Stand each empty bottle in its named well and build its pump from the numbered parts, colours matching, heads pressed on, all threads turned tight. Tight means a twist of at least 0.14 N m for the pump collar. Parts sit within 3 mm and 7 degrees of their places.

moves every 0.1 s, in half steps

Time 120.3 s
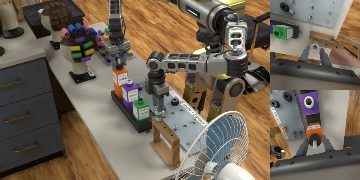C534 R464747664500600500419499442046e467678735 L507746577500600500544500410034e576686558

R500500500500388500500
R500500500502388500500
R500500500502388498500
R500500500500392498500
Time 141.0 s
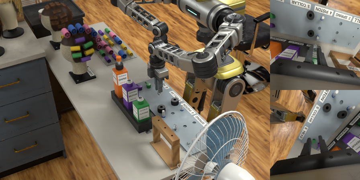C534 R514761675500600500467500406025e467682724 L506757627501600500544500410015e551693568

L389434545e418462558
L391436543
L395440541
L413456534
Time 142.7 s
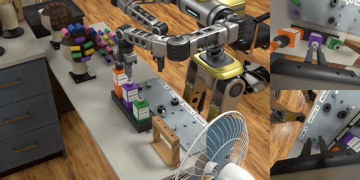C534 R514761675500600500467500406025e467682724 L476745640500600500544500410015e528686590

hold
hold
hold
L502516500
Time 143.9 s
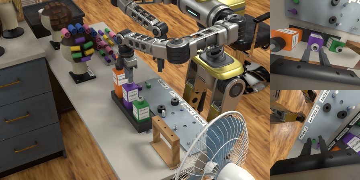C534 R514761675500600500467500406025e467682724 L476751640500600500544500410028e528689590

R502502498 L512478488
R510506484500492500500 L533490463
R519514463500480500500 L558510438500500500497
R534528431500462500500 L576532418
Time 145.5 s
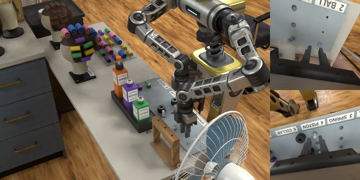C534 R536783635500600500543500410025e488699680 L535786577500600500543500410025e596696558

L516524484
L504514496
L500508500
L500504500
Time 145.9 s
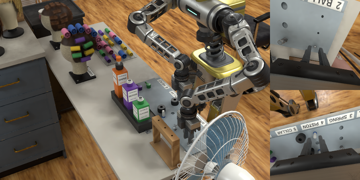C534 R536783635500600500543500410025e488699680 L537789575500600500543500410025e597697558

hold
L500500500
hold
R500502500
R500512500
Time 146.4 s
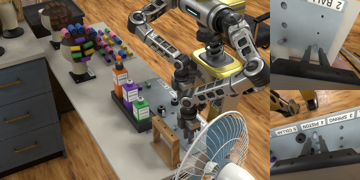C534 R536784635500600500543500410025e488699680 L537790575500600500544500410025e597697558

R502524500498498500500
R502526500
R502524500e502528506
R502516500e500532510
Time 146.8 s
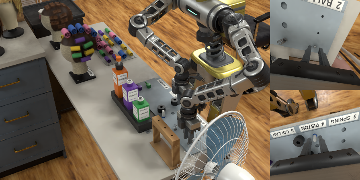C534 R536789635500600499544500410025e489703680 L537790575500600500544500410025e597697558

R500508500500500498484e498520508
Re498508504 Le496496500
hold
R500500500500500500497
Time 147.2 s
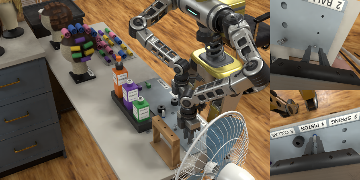C534 R536790635500600499544499410011e489706682 L537789575500600500544500410025e596697558

R500498500
R500480500
R492454500
R462428503
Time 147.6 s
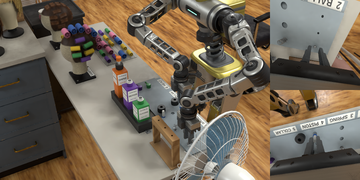C534 R535783635500600499544499410011e487703682 L537790575500600500544500410025e596697558

R428410506
R400404509
R388408509
R382414507
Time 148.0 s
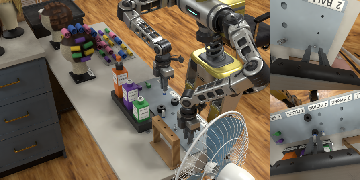C534 R512762637500600499544499410011e477689694 L537790575500600500544500410025e596697558

R378418507
R376420509
R378422509
R394438507
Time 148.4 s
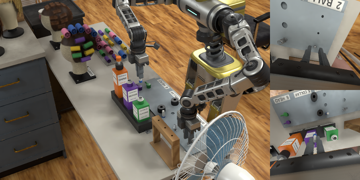C534 R486745639501600499544499410011e471680708 L537790575500600500544500410025e596697558

R416456504
R446480503
R472500503
R488510500
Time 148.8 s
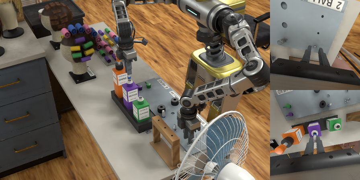C534 R476742639501600499544499410011e470678711 L537790575500600500544500410025e596697558

R496508500
hold
R502502500
hold
hold
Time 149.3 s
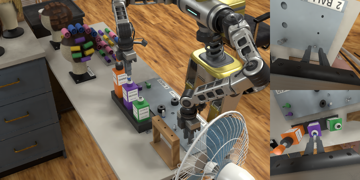C534 R476742639500600499544499410011e470679711 L537790575500600500544500410025e596697558

R502502502
R504506502502502502500
R504510502
R502512500
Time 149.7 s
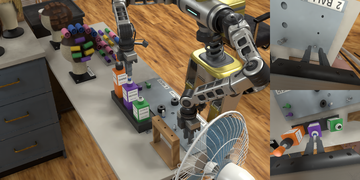C534 R476744639499600500543500410011e470679711 L537790575500600500544500410025e596697558

R500516500
R498518500
R500516500
R500514500
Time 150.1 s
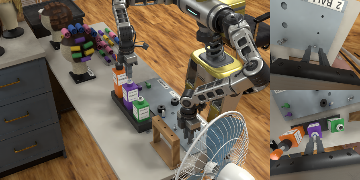C534 R476747639499600500543500410011e470681710 L537790575500600500544500410025e596697558

R500512500
hold
hold
R500504500500500498514 L500512500
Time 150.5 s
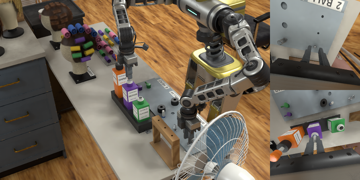C534 R476747639499600500543500410011e470681710 L537790575500600500544500410025e596697558

R500502500 L500522500
R500500500 L500524500
R500492500 L498520500500500502500
R502476500 L500514500
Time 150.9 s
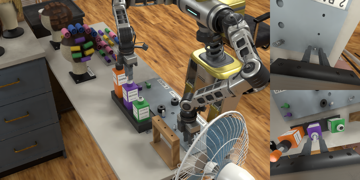C534 R476747639500600500543500410025e470681710 L537794575500600500544500410025e594698558

R506464500 L500508500500500500484
R528476505500496500500
R554500511500492500525
R584536514500488500500
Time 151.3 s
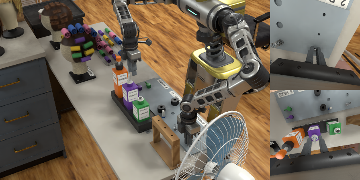C534 R482743641500600500546500411025e470679711 L537795575500600500544500410011e594699558

R606566517500484500500 L500498500
R617584519500482500500 L500488500
R615590519500484500500 L494474504
R611592519500484500500e519546451 L478458519
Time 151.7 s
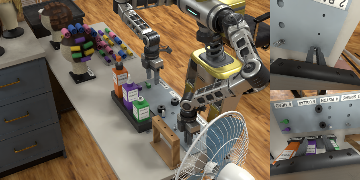C534 R506760644499600500556500417050e472687705 L537792575500600500544500410011e595698558

R604594517500484500500e525550447 L457446533
R590594516500486498500 L435438552
R572588512500490498500 L420432566
R540564507500494500500 L412430570
